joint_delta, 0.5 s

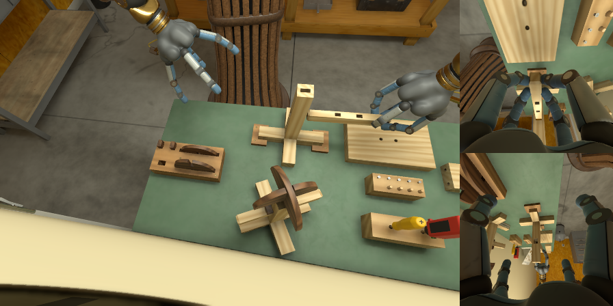R joints 75 80 -111 141 68 -50 -47, 477 -135 266, 20 54 -82, -47 79 40, 195, tips 0 -110 179, 110 0 178, 0 110 179, -110 0 178. L joints 72 66 -92 98 -97 86 58, 623 388 187, -5 -30 -95, 84 50 -20, 28, tips 0 23 178, 25 -5 177, 3 -24 177, -23 3 177. Torso joints 468. Base. Camera 990 -24 802, -41 -7 -91, 1 100 -8

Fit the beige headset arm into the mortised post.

Ri500500500m500500499r500500500 L492496496514498497515485t502490494i487513494m487512494r512488493 B500500500
